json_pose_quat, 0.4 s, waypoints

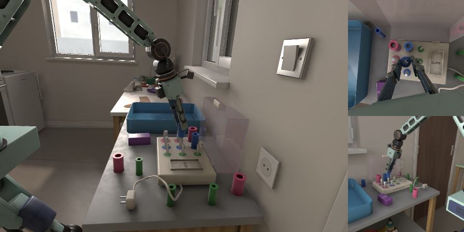R 600 212 156, 34 14 -93, 35 -94 -1, 31. Base. Camera 504 -469 415, 9 94 -32, 100 -8 5
{"arm": {"position": [0.600, 0.212, 0.156], "rotation": [0.038, -0.967, -0.172, -0.182], "gripper": 0.031}, "base": [0.000, 0.000, 0.000]}

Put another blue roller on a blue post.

{"arm": {"position": [0.599, 0.212, 0.115], "gripper": 0.025}, "base": [-0.001, 0.000, 0.000]}
